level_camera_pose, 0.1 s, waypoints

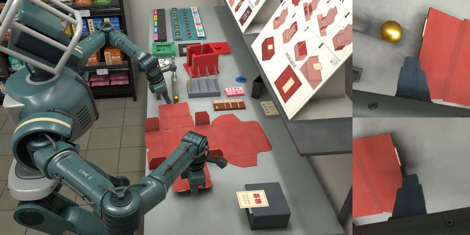R 27 849 687, -1 100 2, 15 2 -99, 0. L -66 846 1183, 34 94 5, 15 0 -99, 0. Base. Camera 889, -2 62 78, 100 4 0
R507712422499600502515502401000 L483712546534594505515500401000 B500500500

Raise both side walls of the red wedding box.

R507716419499600502515502401000 L483715548534594505515500401000
